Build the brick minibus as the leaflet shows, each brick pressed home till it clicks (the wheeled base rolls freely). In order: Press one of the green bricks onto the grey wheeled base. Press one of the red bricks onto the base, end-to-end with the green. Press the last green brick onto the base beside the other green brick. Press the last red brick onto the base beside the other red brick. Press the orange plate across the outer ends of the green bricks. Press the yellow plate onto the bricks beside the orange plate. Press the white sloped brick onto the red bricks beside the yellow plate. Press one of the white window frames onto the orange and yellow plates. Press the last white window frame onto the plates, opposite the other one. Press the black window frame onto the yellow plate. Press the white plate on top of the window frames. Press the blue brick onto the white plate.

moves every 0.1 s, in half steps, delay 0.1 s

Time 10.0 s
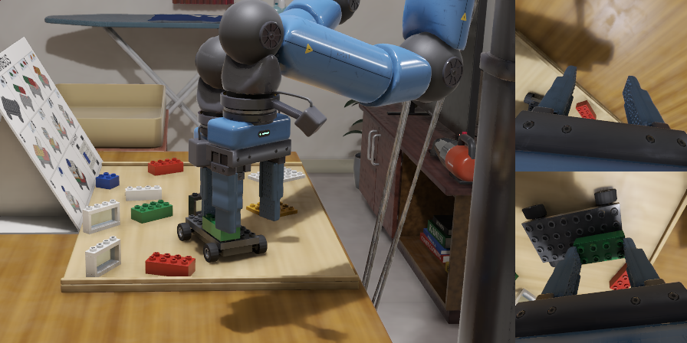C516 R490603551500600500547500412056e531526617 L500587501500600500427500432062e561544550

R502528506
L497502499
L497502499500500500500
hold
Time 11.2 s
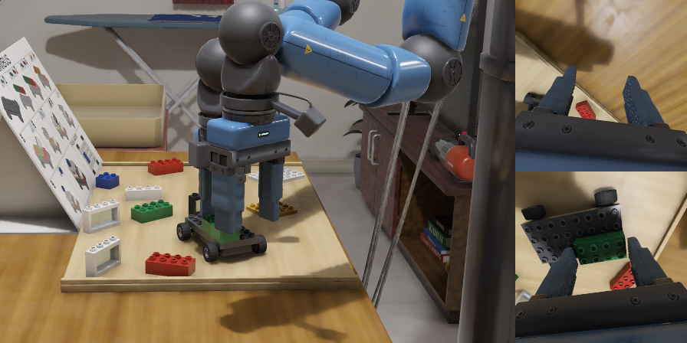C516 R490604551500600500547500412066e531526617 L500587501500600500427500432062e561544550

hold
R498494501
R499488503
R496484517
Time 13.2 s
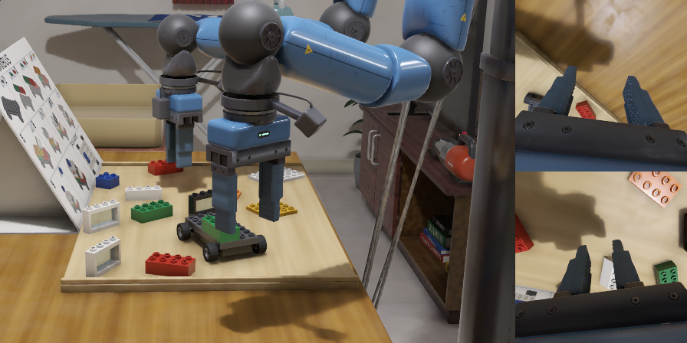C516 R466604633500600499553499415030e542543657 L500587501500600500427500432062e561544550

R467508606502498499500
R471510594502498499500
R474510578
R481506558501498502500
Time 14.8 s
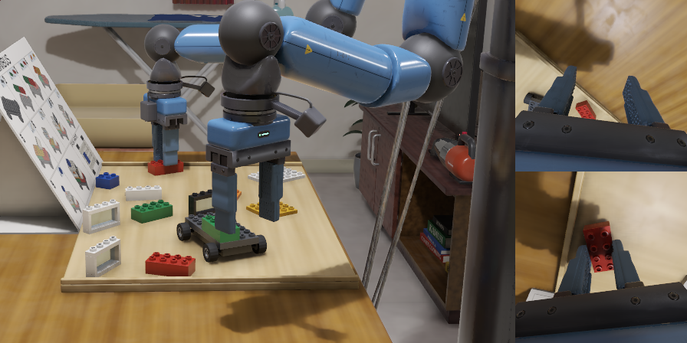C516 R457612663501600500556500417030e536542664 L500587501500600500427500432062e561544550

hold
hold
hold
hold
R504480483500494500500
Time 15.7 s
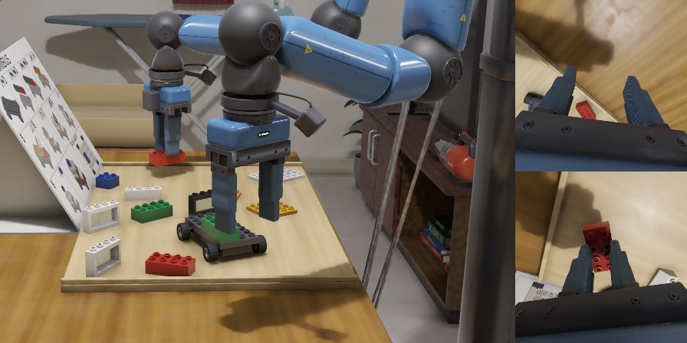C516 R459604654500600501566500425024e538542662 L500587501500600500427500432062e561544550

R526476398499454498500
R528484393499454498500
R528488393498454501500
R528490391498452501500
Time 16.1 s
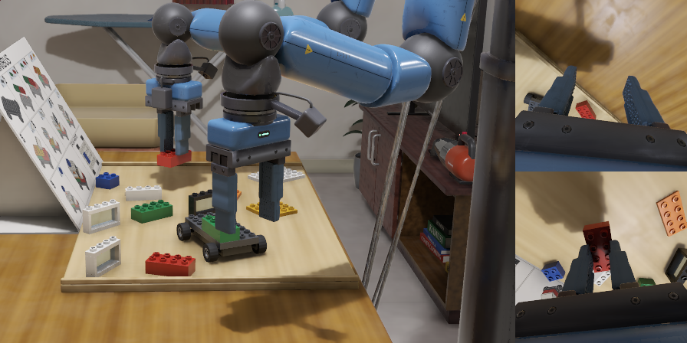C516 R465599631500600501587500452024e540542658 L500587501500600500427500432062e561544550

R528494391499452498500
R530496391499452498500
R530498393497452499500
R528496391498452501500
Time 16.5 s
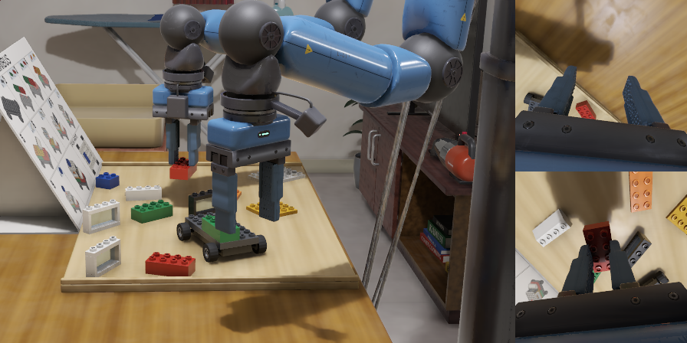C516 R472598607500600501599500487024e539541651 L500587501500600500427500432062e561544550

R528496391500454500500
R528498393500454500500
R527498396497454499500
R523498408497458499500
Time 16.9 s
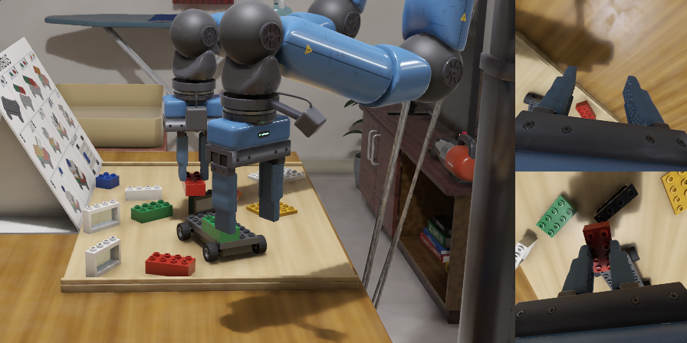C516 R478597583500600501597500523024e535538640 L500587501500600500427500432062e561544550

R519498425500466500500
R515498443500476500500
R511498460498484501500
R506500481498492501500
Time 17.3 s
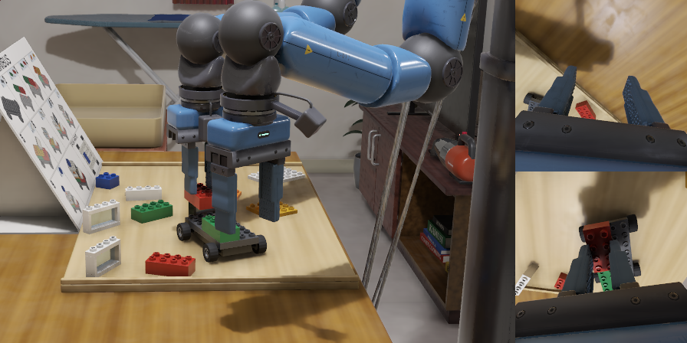C516 R482597567500600501589500545024e532533629 L500587501500600500427500432062e561544550

hold
hold
hold
hold
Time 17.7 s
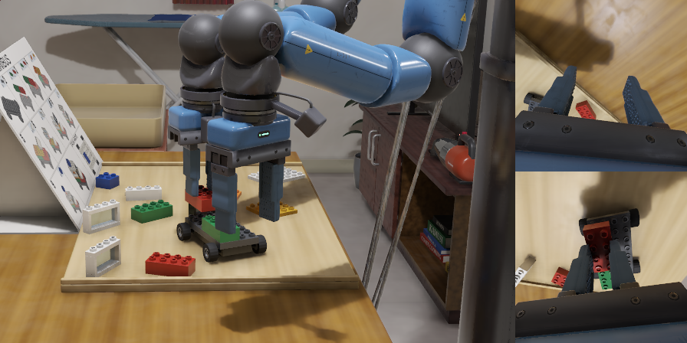C516 R482597566500600500588500547024e532532628 L500587501500600500427500432062e561544550

R500514500
R500528500
R499524498
R501514497
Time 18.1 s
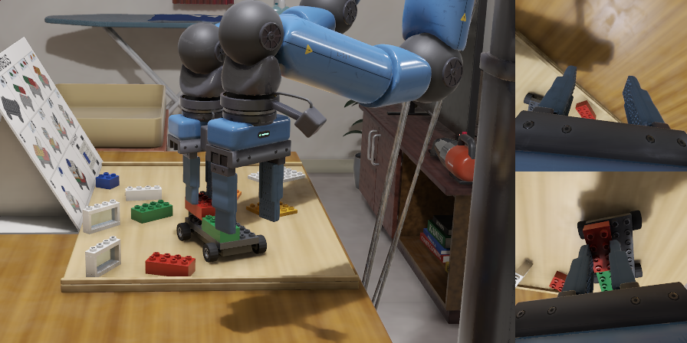C516 R482601566500600501588500547024e532532628 L500587501500600500427500432062e561544550

R502512499
R502516499
R501516502
R501522504502500499500
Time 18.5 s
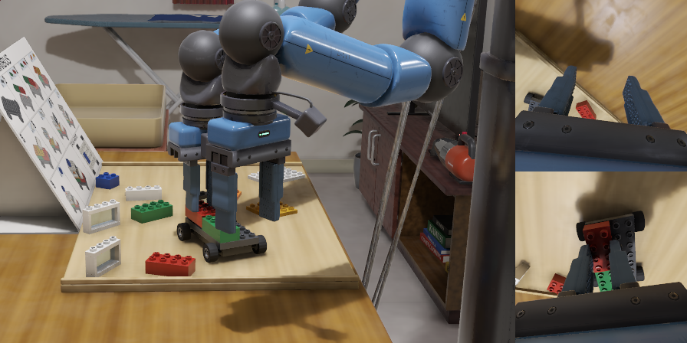C516 R482603565500600500588500547024e531532627 L500587501500600500427500432062e561544550

R502528506
R502528506
hold
hold
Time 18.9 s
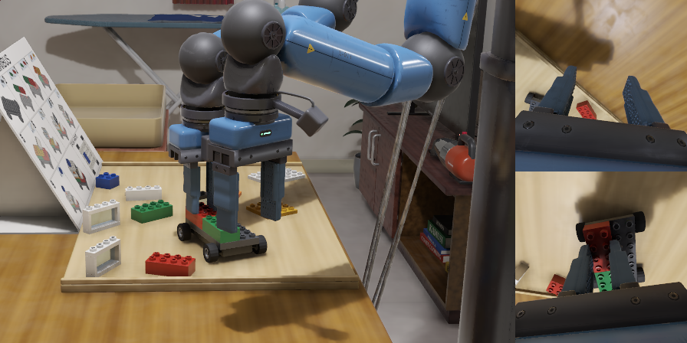C516 R482604565500600501588500547024e531531626 L501587501500600500427500432062e561544550

hold
R501512504
R500500504500500500510
R499498503
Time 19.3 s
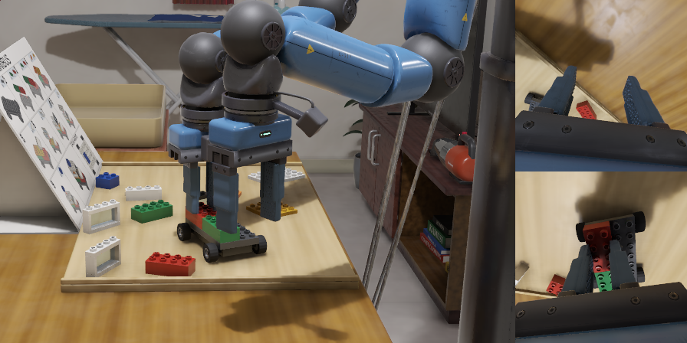C516 R482604565500600501588500547024e531531626 L500587501500600500427500432062e561544550

hold
R503498501
R503498501
hold
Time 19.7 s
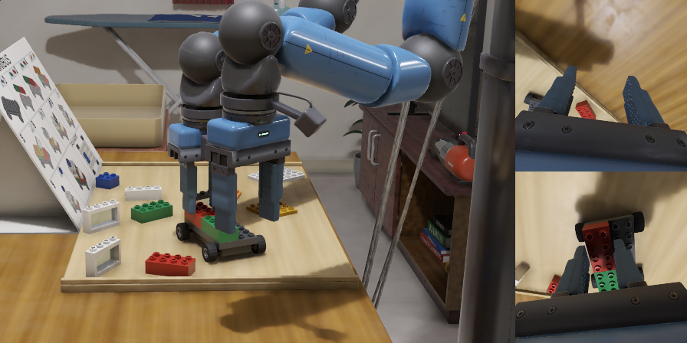C516 R482604566500600501588500547034e531532627 L500587501500600500427500432062e561544550

L499502503
R500494500 L492504514
R501488502500500500528 L486508531
R506486517500506500500 L480510548
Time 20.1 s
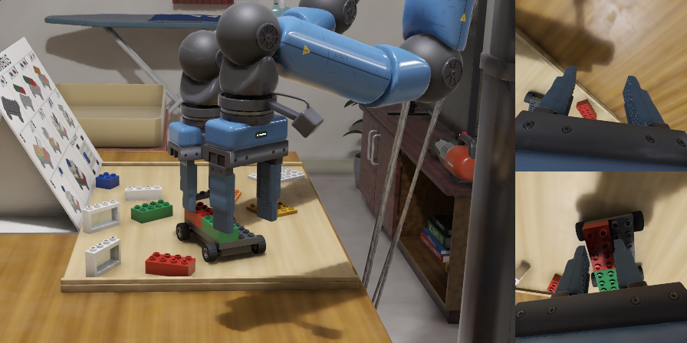C516 R482603565500600501588500547034e531532627 L499587503500600500427500431062e561544550

R511486534500512500500 L473512564
R515486552500520500500 L463514584
R522486569499528498500 L456514600
R527490588499534498500 L453516603
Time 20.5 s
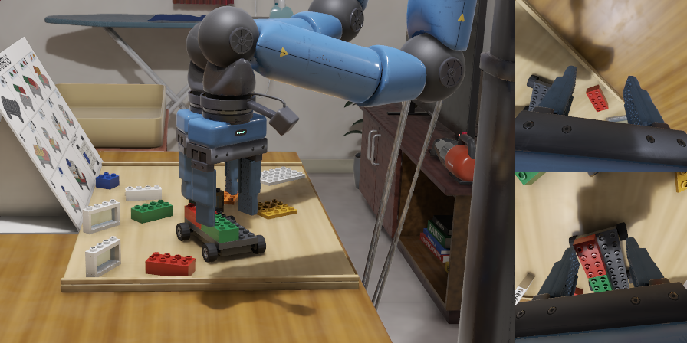C516 R485599574500600500593500536062e535536633 L492590519501600500427500432062e563545553

R532494601500540500500 L453516603
R534496607502544499500 L455516602
R534496609502544499500 L454516600
R534498607500544500500 L452518601
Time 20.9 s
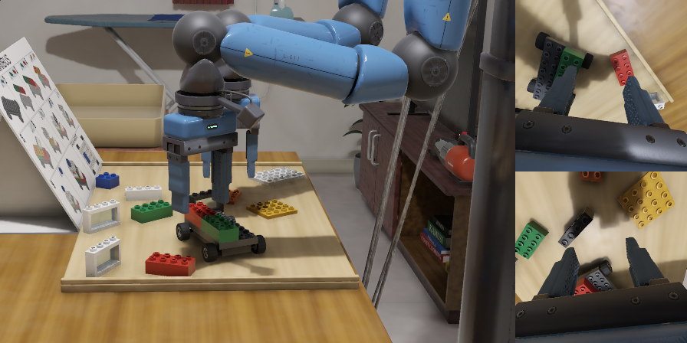C516 R492598597500600500600500506062e547543650 L482594542501600499427500432062e561545555

R534500607500544500500 L453518603
R534498607502542499500 L453520603
R534498607502542499500 L451520602
R534500607500544500500 L451522604
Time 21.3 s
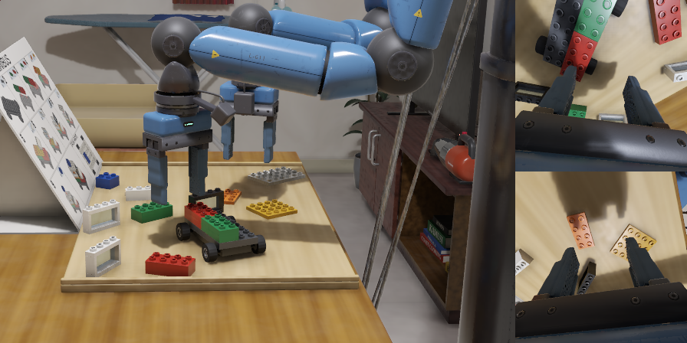C516 R499597620500600500596500473062e562545665 L472599565501600499427500432062e552543558

R534500607500544500500 L452524601
R534498607502542499500 L460524588
R533498605502542499500 L467522572
R528500592503536501500 L475520552
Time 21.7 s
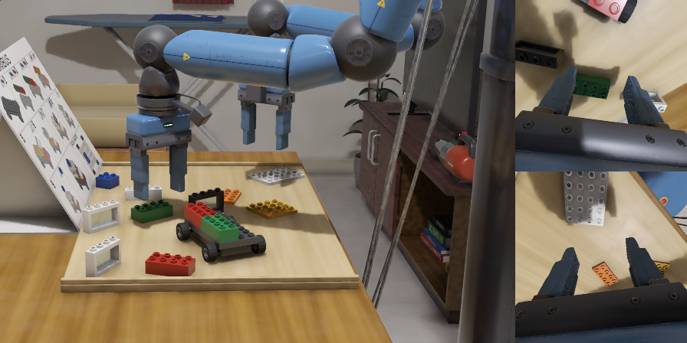C516 R507597644501600499582499443062e580543672 L463604585501600499427500432062e540540564

R524500574503530501500 L482516537
R517500556502522499500 L490508519
R511500541502516499500
R506500521
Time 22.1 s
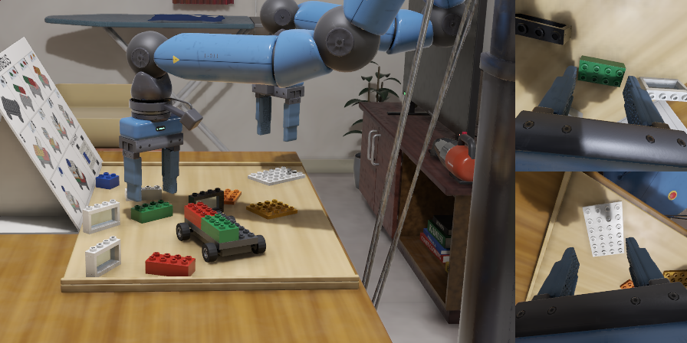C516 R512597660500600499568499427062e591540668 L459607592500600500427500432062e534537568

hold
hold
L500512500500502500500
L501524502
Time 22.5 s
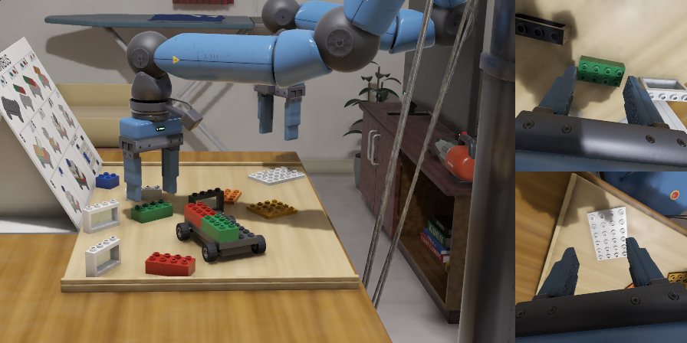C516 R513597661500600500567500425062e592539666 L459607592500600500427500432062e534537568

L499522503
L498516501500500500483
hold
hold
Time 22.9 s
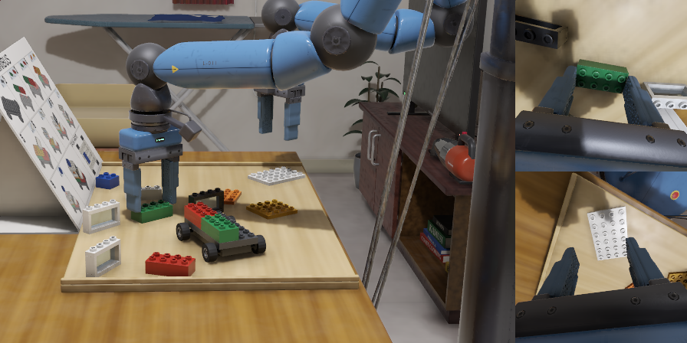C516 R513597661500600500567500425062e592539666 L459612593501600500427500432062e533537569

hold
hold
hold
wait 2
L511476489500492500500
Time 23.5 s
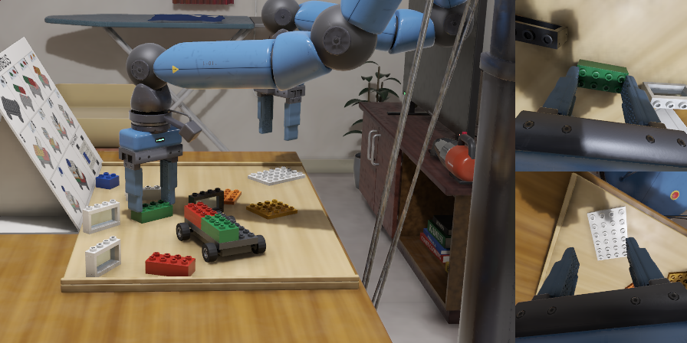C516 R513597661500600500567500426062e592539666 L459612592500600500427500432056e533537569

L522448479500480500500
L533428468500468500500
L544420458500456500500
L556436445500444500500
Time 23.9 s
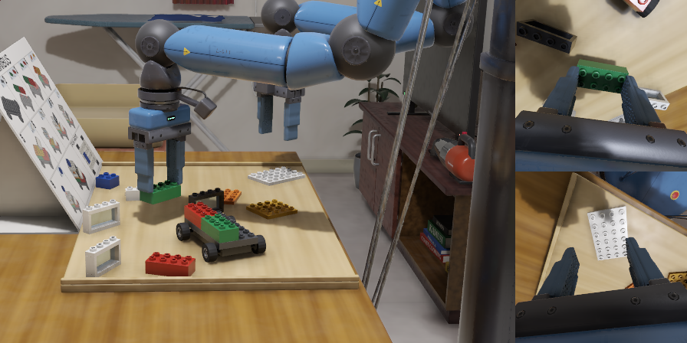C516 R512597661500600500567500426062e592539666 L464600587500600500440500420056e540540566

L566460437499436498500
L569480434499432498500
L569494434499430498500
L569504434499430498500
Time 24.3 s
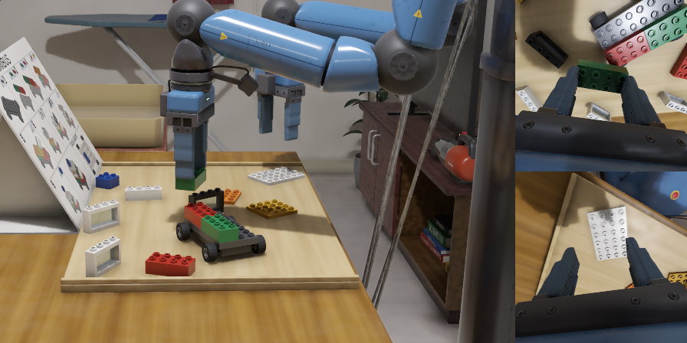C516 R513597661500600500567500425062e592539666 L479592573500600500485500401056e555544560

L567508434499432498500
L560512443500442500500
L549516454498452501500
L536520465497464499500
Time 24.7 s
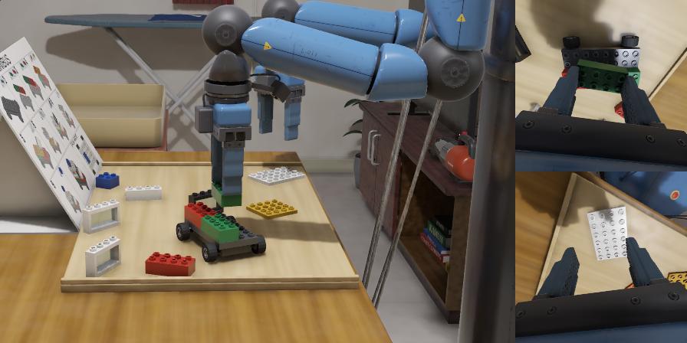C516 R513597661500600500567500425062e592539666 L493594560500600501533501406056e570545557

L525518476499476498500
L512510487500488500500
hold
hold
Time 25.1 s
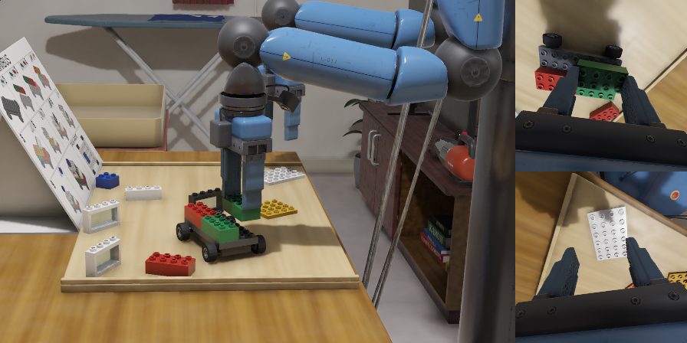C516 R513597661500600500567500425062e592539666 L497597555500600500548500412056e577545557

hold
L500502500
hold
L500502500
hold
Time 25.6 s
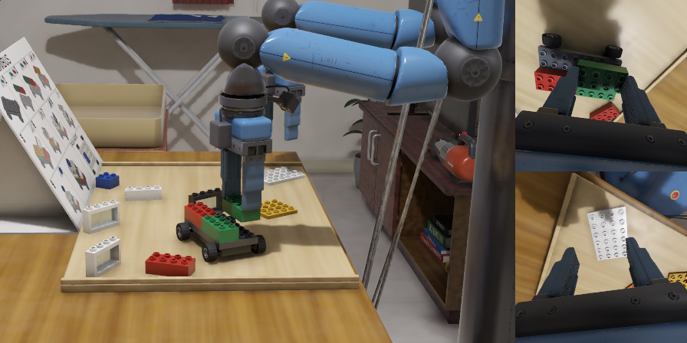C516 R513597661500600500567500425062e592539666 L497597555500600500547500412056e577545557

hold
hold
L498512501
L498526501
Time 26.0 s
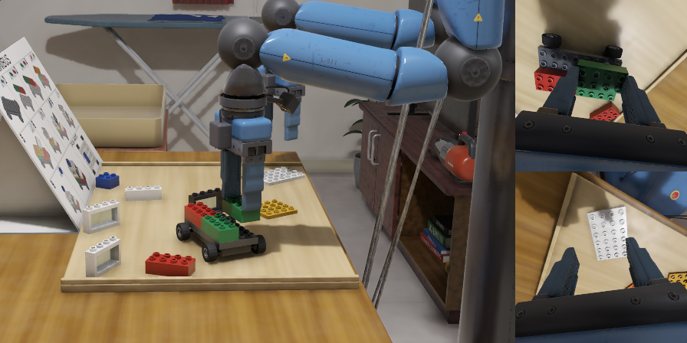C516 R513597661500600500567500426062e592539666 L497598555500600500547500412056e577545557

L497522499
L497514499
L497512499
L500516500
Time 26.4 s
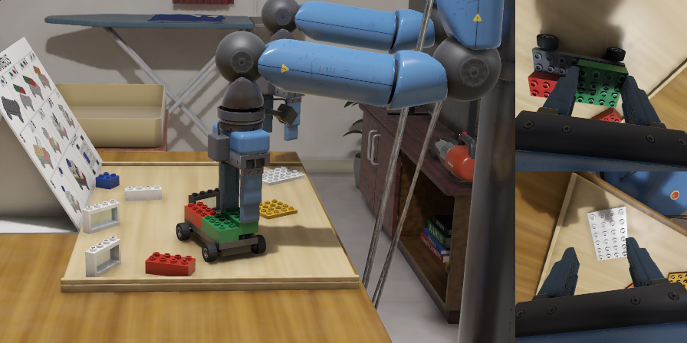C516 R513597661500600500567500425062e592539666 L496602555500600500547500412056e576545557

L502516499499500498500
L504522499
L504528499
L504528500500498496500
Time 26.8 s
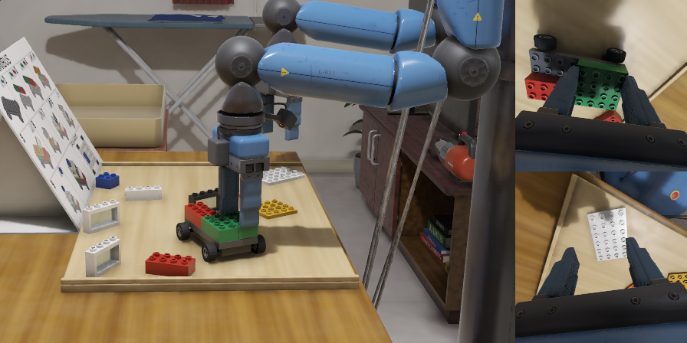C516 R513597661500600500567500425062e592539666 L496604555500600500547500412056e576545557

hold
hold
hold
L505512496499498498500
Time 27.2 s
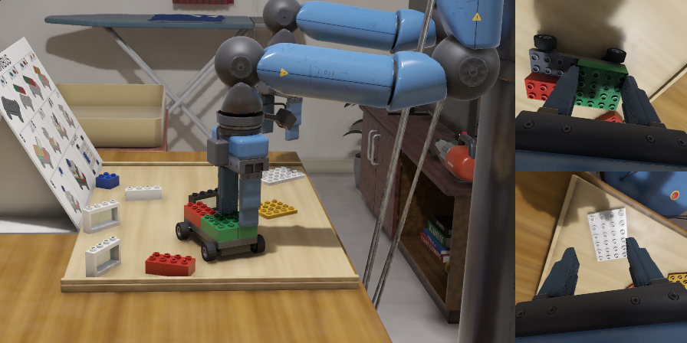C516 R513597661500600500567500425062e592539666 L496604556500600500547500412056e575545557

L503500497500498500510
L502498499
hold
hold
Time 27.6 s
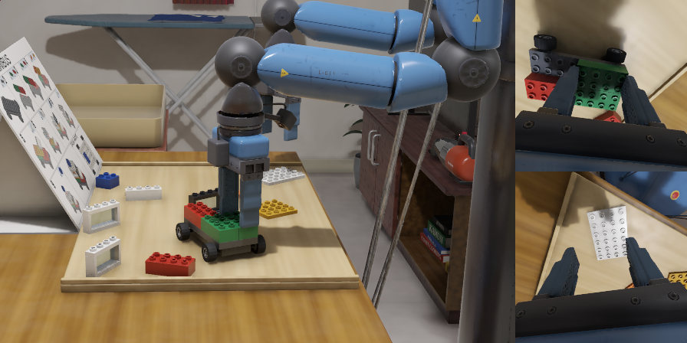C516 R512597661501600500567500426062e592540666 L496604555500600500548500412056e576545557

hold
hold
L497496497500502500500
L489476489500510500500
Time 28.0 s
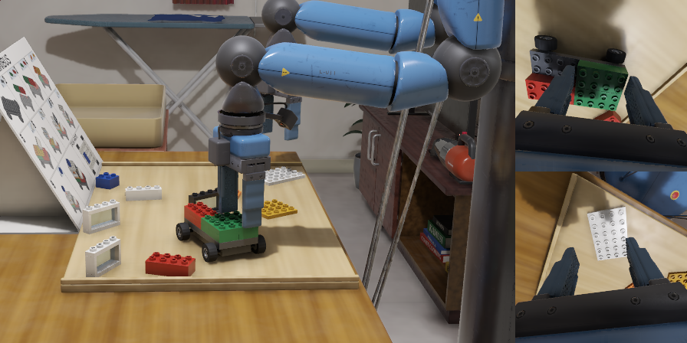C516 R513597661500600500567500425062e592539666 L496604555500600500548500412066e576545557

L480456480500520500464
L467464470500530500500
L456486461500540500500
L442506449500550500500
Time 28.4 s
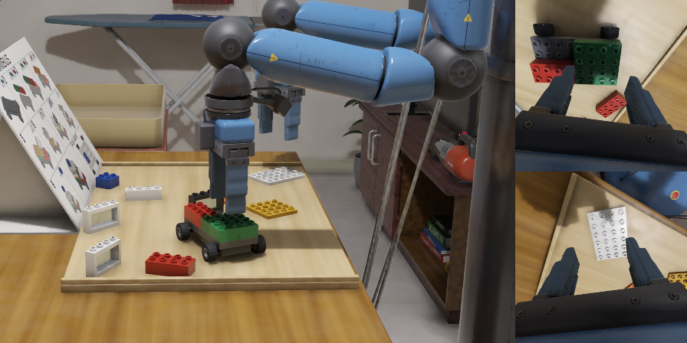C516 R513597661500600500567500425062e592539666 L491597550500600500531500405066e571545557

L435520441500558500500
L441530445498554501500
L451536454498546501500
L464536467498534501500
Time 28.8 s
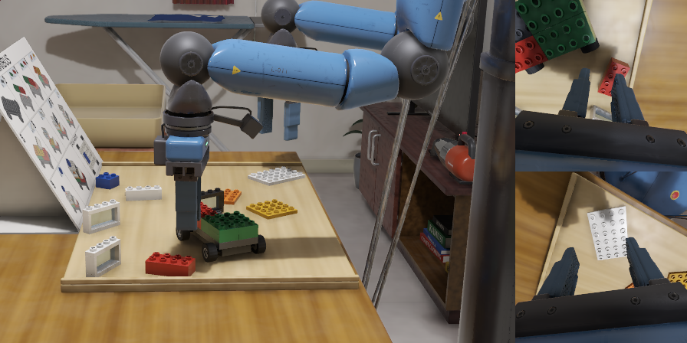C516 R512597661500600500567500425062e592539666 L477602538500600500491500400030e557544554

L476530477498524501500
L488516490
L497504497501504502500
hold
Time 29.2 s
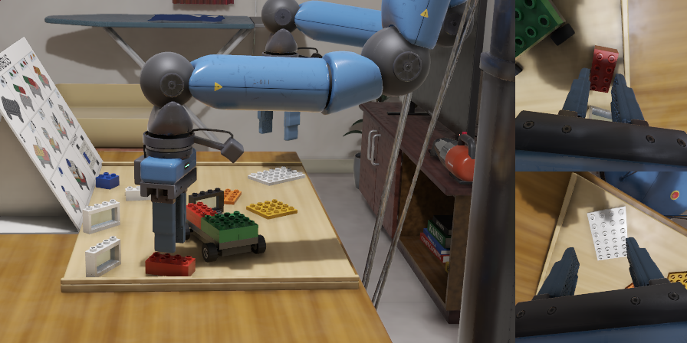C516 R513597661500600500567500425062e592539666 L473607534500600500476500403030e550543552

hold
L500510500
L502520499
L501520497
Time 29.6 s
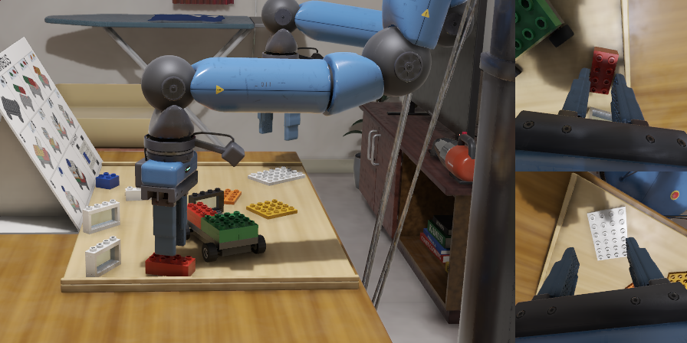C516 R513597661500600500567500425062e592539666 L473609534500600500475500403030e550543552

L500516500500500500483
hold
L500502500
hold
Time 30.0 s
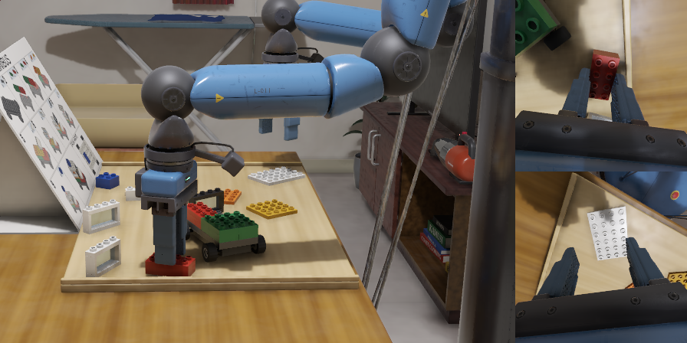C516 R513597661500600500567500425062e592539666 L473611534500600500475500403030e550543552

hold
hold
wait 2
L500478500
L501456504
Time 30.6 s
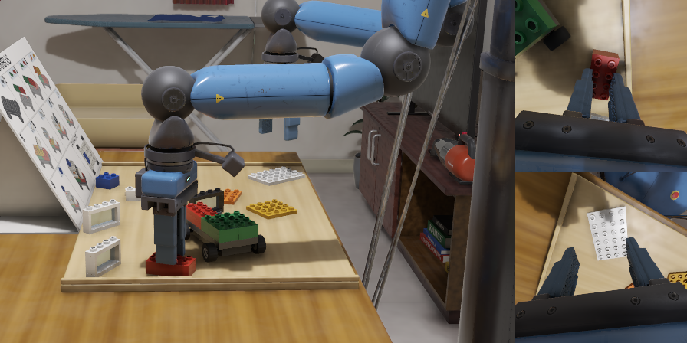C516 R513597661500600500567500425062e592539666 L473611534500600500475500403024e550543552

L508444516500510500500
L514442531500522500500
L522444552500534500500
L530452570499544498500
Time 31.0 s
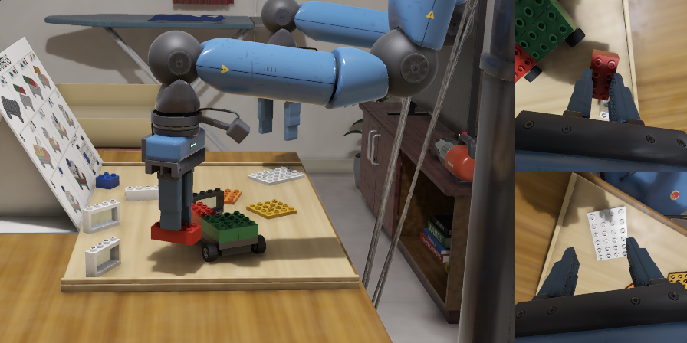C516 R513597661500600500567500425062e592539666 L475599539499600500464500407024e553543553

L539468588499558498500
L544484599502566499500
L541500593502562499500
L533510577502552499500
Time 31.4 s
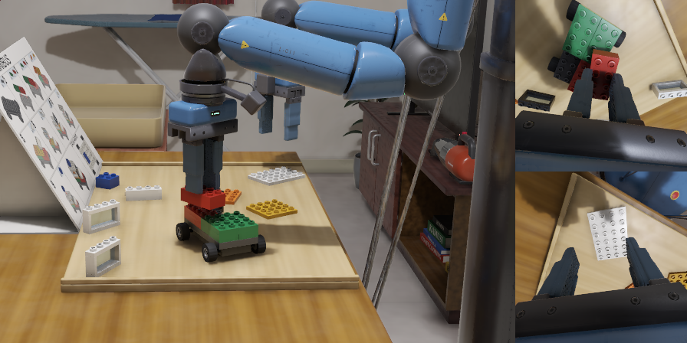C516 R513597661500600500567500425062e592539666 L484593558500600500428500431024e562545557

L526518559502538499500
L517522541500526500500
L510516520500514500500
L502504506
